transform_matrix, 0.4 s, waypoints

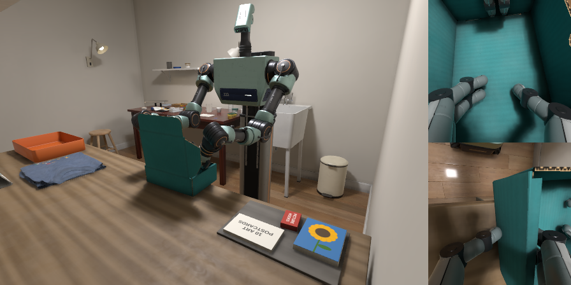R 594 -112 821, -2 38 -92, -5 92 39, 4, tips 0 -5 140, 12 17 144, -12 16 146. L 591 50 822, 6 -55 -83, -99 5 -10, 37, tips 0 28 145, 12 -25 146, -12 -28 146. Base. Camera 1211 644 1230, -77 -57 -29, -59 80 -2
right matrix: -0.999 -0.047 -0.025 0.594 -0.052 0.922 0.385 -0.112 0.005 0.385 -0.923 0.821; gripper: 0.004; thumb: 0.000 -0.005 0.140; index: 0.012 0.017 0.144; middle: -0.012 0.016 0.146
left matrix: -0.102 -0.993 0.057 0.591 -0.834 0.055 -0.549 0.050 0.542 -0.103 -0.834 0.822; gripper: 0.037; thumb: 0.000 0.028 0.145; index: 0.012 -0.025 0.146; middle: -0.012 -0.028 0.146
base: 0.000 0.000 0.000

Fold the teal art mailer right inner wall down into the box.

right matrix: -0.999 -0.036 -0.025 0.596 -0.043 0.903 0.427 -0.116 0.007 0.427 -0.904 0.824; gripper: 0.000; thumb: 0.000 0.009 0.134; index: 0.012 0.002 0.139; middle: -0.012 -0.007 0.137
left matrix: -0.101 -0.993 0.055 0.590 -0.839 0.056 -0.541 0.053 0.535 -0.101 -0.839 0.816; gripper: 0.023; thumb: 0.000 0.023 0.145; index: 0.012 -0.023 0.146; middle: -0.012 -0.023 0.146
